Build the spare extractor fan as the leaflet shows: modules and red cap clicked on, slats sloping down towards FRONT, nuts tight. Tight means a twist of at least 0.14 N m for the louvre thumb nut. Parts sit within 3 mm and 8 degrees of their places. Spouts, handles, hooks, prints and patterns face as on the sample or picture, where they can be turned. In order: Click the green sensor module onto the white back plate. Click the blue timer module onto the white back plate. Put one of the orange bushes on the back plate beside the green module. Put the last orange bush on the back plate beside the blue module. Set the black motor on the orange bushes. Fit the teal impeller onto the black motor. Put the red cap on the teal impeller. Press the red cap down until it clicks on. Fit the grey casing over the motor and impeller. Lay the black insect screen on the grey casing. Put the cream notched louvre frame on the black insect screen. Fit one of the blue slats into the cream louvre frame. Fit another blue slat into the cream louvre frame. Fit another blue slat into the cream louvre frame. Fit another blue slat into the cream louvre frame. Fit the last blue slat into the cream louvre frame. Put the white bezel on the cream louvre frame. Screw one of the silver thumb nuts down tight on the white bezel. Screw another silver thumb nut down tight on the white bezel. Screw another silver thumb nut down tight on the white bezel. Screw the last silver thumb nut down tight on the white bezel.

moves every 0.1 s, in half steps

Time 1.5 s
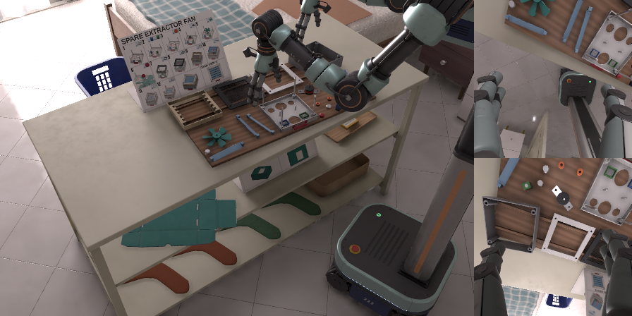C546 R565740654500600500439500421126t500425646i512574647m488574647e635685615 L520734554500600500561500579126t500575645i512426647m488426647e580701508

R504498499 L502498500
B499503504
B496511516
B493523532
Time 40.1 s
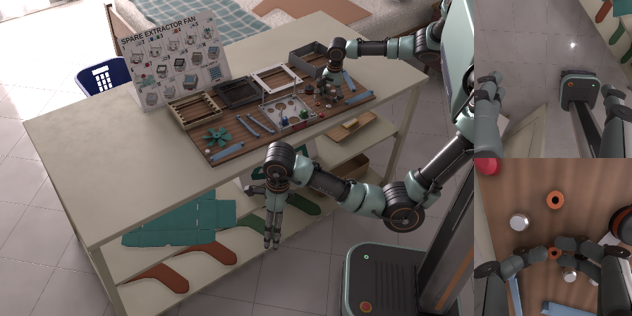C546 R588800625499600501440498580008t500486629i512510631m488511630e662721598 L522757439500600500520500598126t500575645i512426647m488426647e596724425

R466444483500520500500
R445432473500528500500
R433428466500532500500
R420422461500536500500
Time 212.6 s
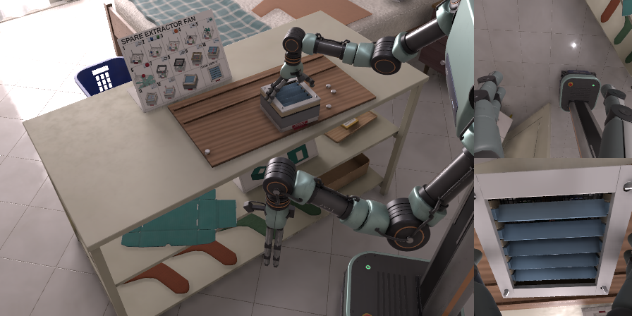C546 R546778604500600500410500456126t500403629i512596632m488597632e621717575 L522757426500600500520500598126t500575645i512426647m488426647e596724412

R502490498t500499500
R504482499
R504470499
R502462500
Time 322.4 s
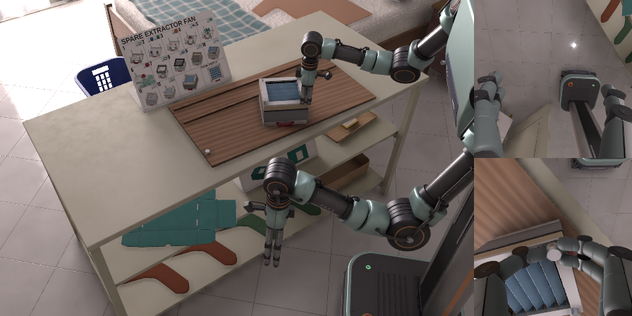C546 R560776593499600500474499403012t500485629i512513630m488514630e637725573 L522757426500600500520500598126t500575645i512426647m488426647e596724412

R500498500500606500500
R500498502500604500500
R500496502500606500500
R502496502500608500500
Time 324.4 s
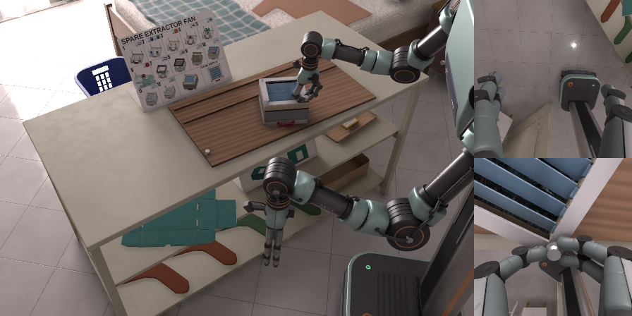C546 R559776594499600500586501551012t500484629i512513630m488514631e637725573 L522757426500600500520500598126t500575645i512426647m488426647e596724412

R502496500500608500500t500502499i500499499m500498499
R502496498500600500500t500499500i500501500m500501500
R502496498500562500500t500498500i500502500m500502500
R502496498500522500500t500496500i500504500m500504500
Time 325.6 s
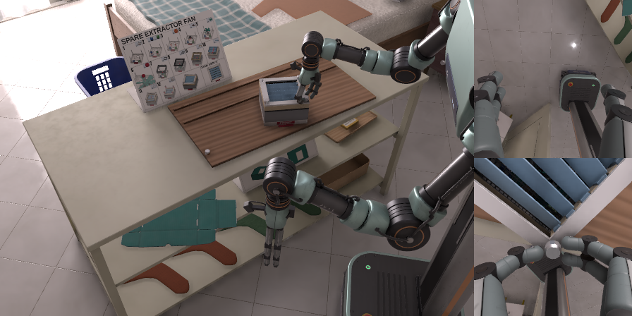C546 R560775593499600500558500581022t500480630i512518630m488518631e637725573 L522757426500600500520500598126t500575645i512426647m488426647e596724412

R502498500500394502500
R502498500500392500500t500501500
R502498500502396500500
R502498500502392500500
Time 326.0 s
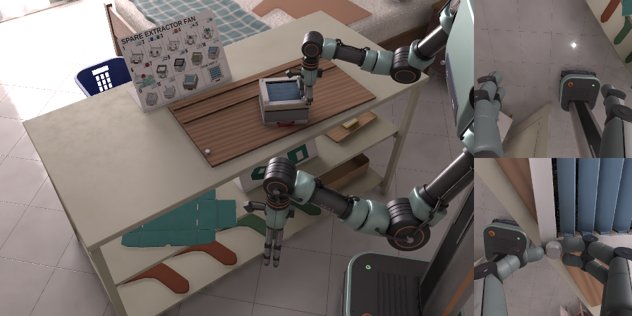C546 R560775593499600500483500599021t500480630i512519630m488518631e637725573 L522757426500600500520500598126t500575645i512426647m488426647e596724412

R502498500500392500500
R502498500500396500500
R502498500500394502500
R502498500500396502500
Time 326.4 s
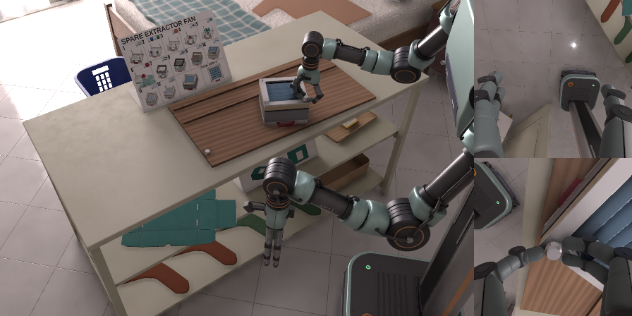C546 R560775593499600500425499566021t500481630i512519630m488518631e637725573 L522757426500600500520500598126t500575645i512426647m488426647e596724412

R502498500502394500500
R502498500502394500500
R502498498500394500500
R502498500500392500500
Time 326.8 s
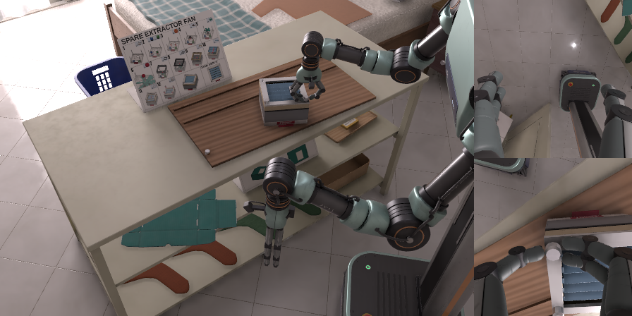C546 R560775593499600500401499483021t500481630i512519630m488518631e637725573 L522757426500600500520500598126t500575645i512426647m488426647e596724412

R502496500502394500500
R502496500502394502500
R502498500500396502500
R502500500500394500500
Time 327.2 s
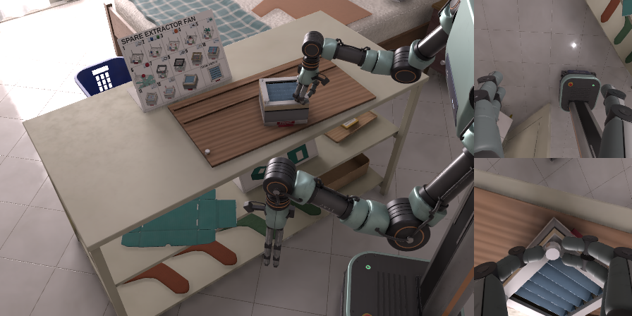C546 R560775593499600500442499418021t500481630i512519630m488518631e638725573 L522757426500600500520500598126t500575645i512426647m488426647e596724412

R502498500502396500500
R502498500502394500500
R502498500500392500500
R502498498500392500500
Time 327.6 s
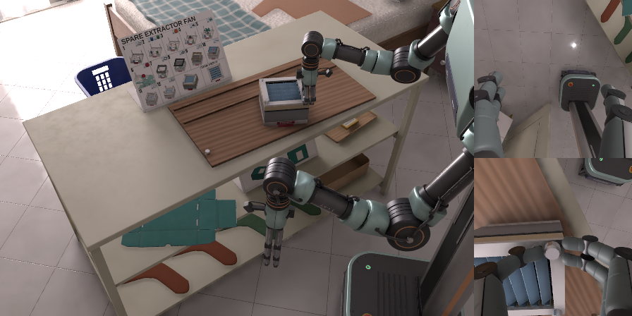C546 R560775593499600500517500401021t500481630i512519630m488518631e637725573 L522757426500600500520500598126t500575645i512426647m488426647e596724412

R502498500502396502500
R502498500502394502500i500496500m500496500
R502498500500396500500i500495500m500495500
R502498498500402500500m500495500
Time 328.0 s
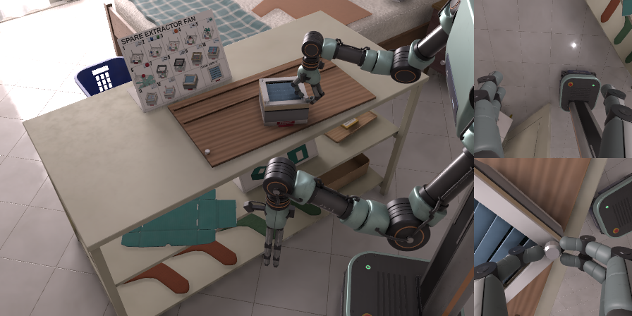C546 R560775593499600500581500442018t500481630i512515630m488515631e637725573 L522757426500600500520500598126t500575645i512426647m488426647e596724412

R502500500500438500500t500501499i500500499m500500499
R504500499502476500500t500504498i500499499m500499499
Rt500507497i500497498m500497498
Rt500507497i500496498m500495498
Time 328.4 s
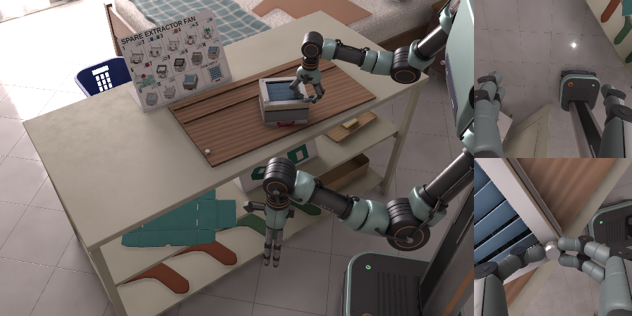C546 R560776594499600500591501458015t500482629i512514629m488514630e637725573 L522757426500600500520500598126t500575645i512426647m488426647e596724412

hold
R502498498498508500500t500506498i500496499
R502496498498544500500
R502496498500582500500t500506497
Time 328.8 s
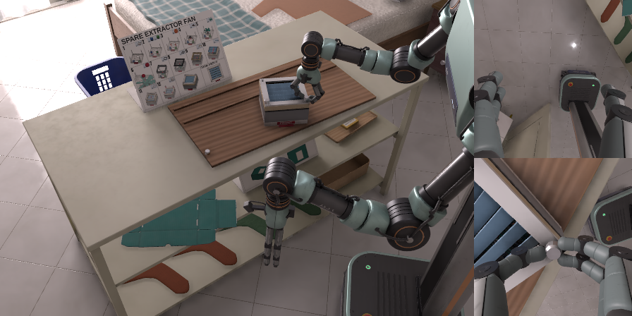C546 R560776593500600499580500440013t500484629i512514630m488513630e637725573 L522757426500600500520500598126t500575645i512426647m488426647e596724412

R504498499500602500500i500495498m500496498
R503498497500606500500
R502498498500606500500
R502498498500608500500
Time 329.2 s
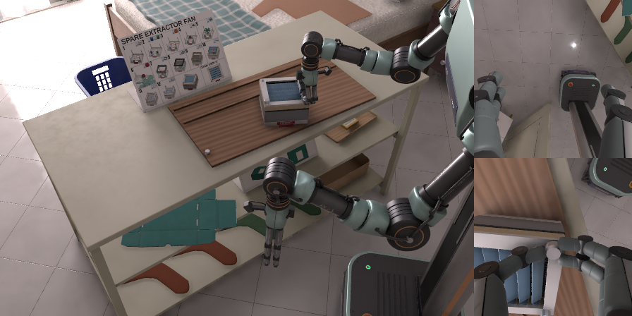C546 R560776593500600500524500403013t500484629i512514630m488513630e637725573 L522757426500600500520500598126t500575645i512426647m488426647e596724412

R502498500500606502500
R502498500500606500500
R502498500500606500500
R502498498500608500500
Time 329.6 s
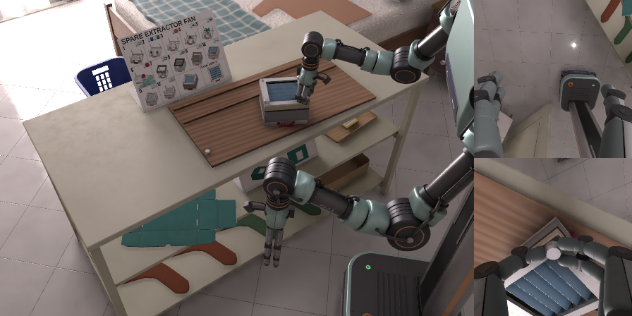C546 R560776593499600500440500420012t500484629i512514630m488513630e637725573 L522757426500600500520500598126t500575645i512426647m488426647e596724412

R502498498500606500500
R502498498498604500500
R500498500498608500500
R500498500500608500500
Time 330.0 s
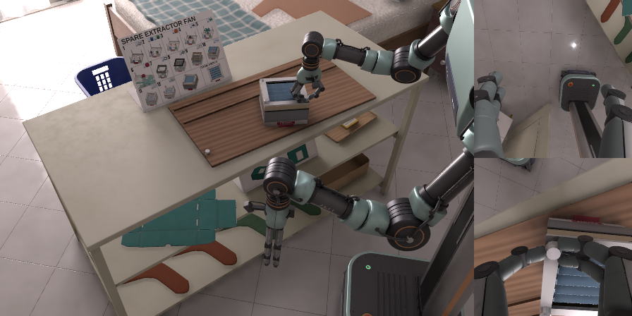C546 R560776593499600499401499487012t500484629i512514630m488513630e637725573 L522757426500600500520500598126t500575645i512426647m488426647e596724412

R500496500500606500500
R500496500500604500500
R502498502500606500500
R502498500500606500500
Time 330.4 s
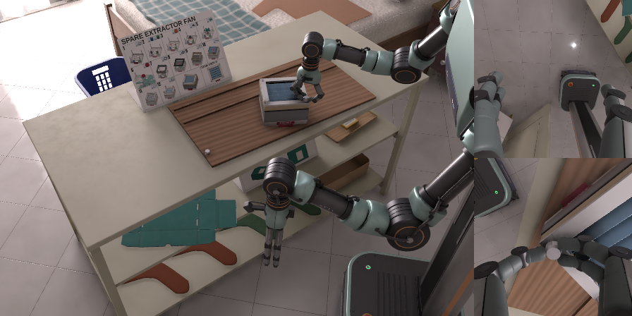C546 R560776593499600500420499560012t500484629i512513630m488513630e637725573 L522757426500600500520500598126t500575645i512426647m488426647e596724412

R502496500500606500500
R502496500498606500500
R502498502498608500500
R502498502498604500500
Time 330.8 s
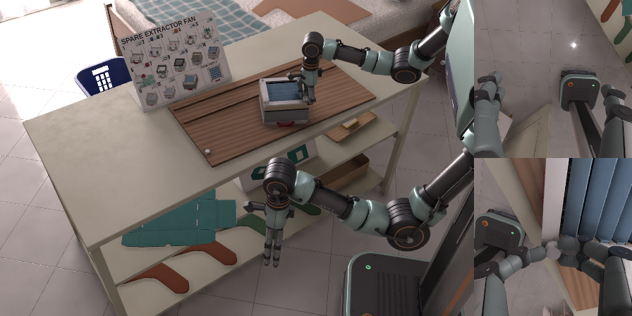C546 R560776593499600500477500597012t500484629i512513630m488513630e638725573 L522757426500600500520500598126t500575645i512426647m488426647e596724412

R502496502500604500500
R502496500498608498500
R500498500498606500500
R502498500500606500500
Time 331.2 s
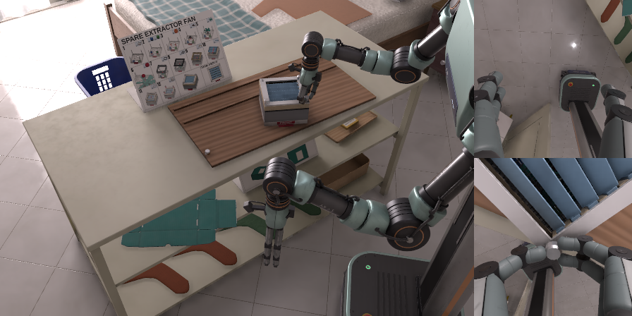C546 R560776593499600500560501580013t500484629i512513630m488513630e637725573 L522757426500600500520500598126t500575645i512426647m488426647e596724412

R502496500500606500500
R502496498498606500500t500505498i500497498m500497499
R502496498498606500500t500502499i500499499m500499499
R502498500498600500500t500499500i500501500m500501500
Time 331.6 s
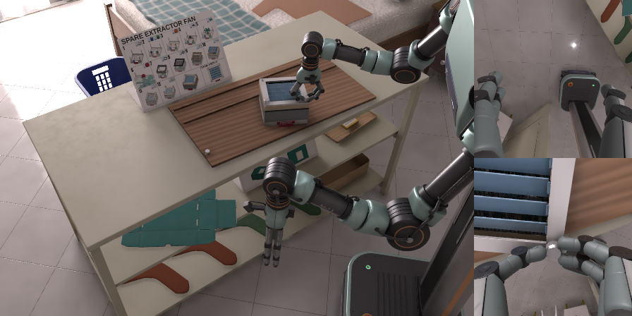C546 R560776593499600500599501514013t500484629i512514630m488513630e637725573 L522757426500600500520500598126t500575645i512426647m488426647e596724412

R504498499500562500500t500498500i500502500m500502500
R504498499500524500500t500496500i500503500m500503500
Rm500503500
R502498500
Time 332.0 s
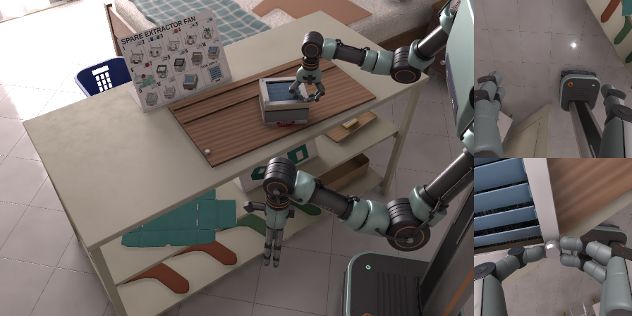C546 R560776593499600500600501495019t500480629i512516630m488516630e637725573 L522757426500600500520500598126t500575645i512426647m488426647e596724412

R502498500500492500500t500500499i500502500m500502500
R502496500500456500500t500501500
R504496499502416500500m500501500
R504496499502398502500
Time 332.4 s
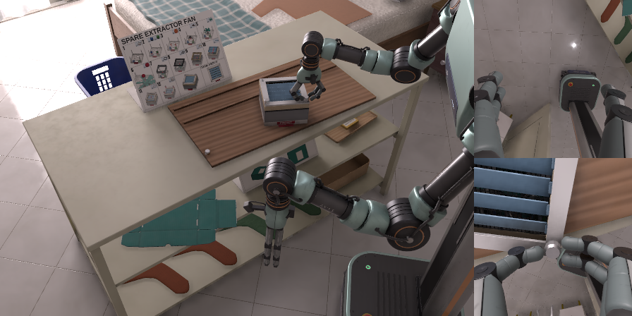C546 R560775593500600500593500535020t500480629i512518630m488518630e637725573 L522757426500600500520500598126t500575645i512426647m488426647e596724412

R502498500500396502500
R502496500500392500500
R502496500502394500500m500501500
R502498500502392500500
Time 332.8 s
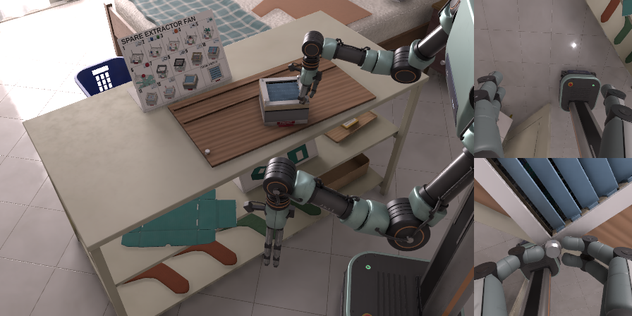C546 R560775594499600500541500591021t500481629i512518630m488518630e637725573 L522757426500600500520500598126t500575645i512426647m488426647e596724412

R502500500500396500500
R502498498500394500500
R502498500500394502500
R502498500500394502500
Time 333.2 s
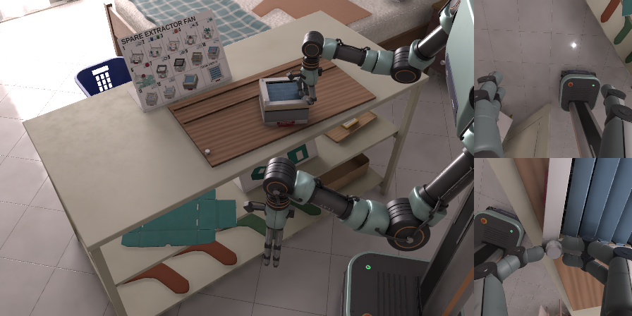C546 R560775593499600500474500597021t500481629i512518630m488519630e638725573 L522757426500600500520500598126t500575645i512426647m488426647e596724412

R502498500502394500500
R502498498502394500500
R502498498500396500500
R502498500500394500500
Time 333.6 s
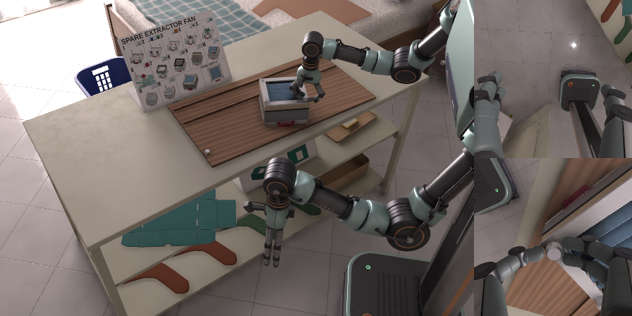C546 R560775593499600500409499541021t500481629i512518630m488519630e637725573 L522757426500600500520500598126t500575645i512426647m488426647e596724412

R502498500500392500500
R502498500500396500500
R502498500502394502500
R502498500502392502500
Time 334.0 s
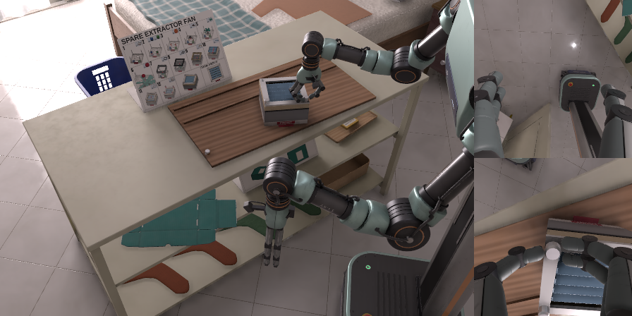C546 R560775593499600500403499474021t500481629i512518630m488519630e637725573 L522757426500600500520500598126t500575645i512426647m488426647e596724412

R502498500500392500500
R502496500500394500500
R502498500502396500500
R502498498502394500500
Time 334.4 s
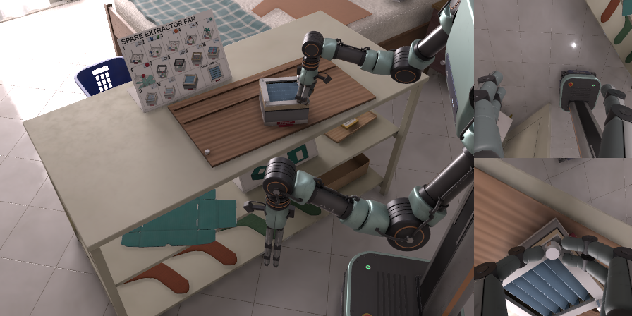C546 R560775593499600500451500413021t500481629i512518630m488519630e637725573 L522757426500600500520500598126t500575645i512426647m488426647e596724412

R502498498500394500500
R502498498500396502500
R502498500500394502500
R502498500502394500500
